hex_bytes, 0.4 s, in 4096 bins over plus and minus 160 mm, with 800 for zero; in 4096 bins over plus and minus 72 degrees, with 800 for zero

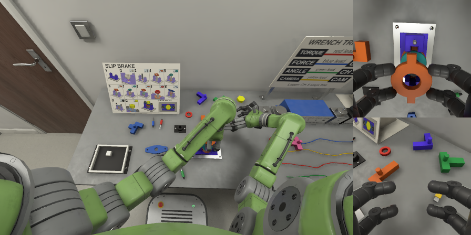R 299 636 424, -53 64 56, 73 0 68, 40, tips 19 -28 131, 18 28 131, -18 28 131, -18 -28 131. L 157 644 286, 0 100 0, -2 0 -100, 40, tips 18 27 131, 18 -29 130, -18 -29 130, -18 28 130. Base. Head 2 57. Camera 757, 0 84 55, 100 0 0

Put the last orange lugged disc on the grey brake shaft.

800800800800800800AE48008008008008008008008008008008008007FE8188107FB7F4808CC7800800800800800800800800800800800800800800800800800
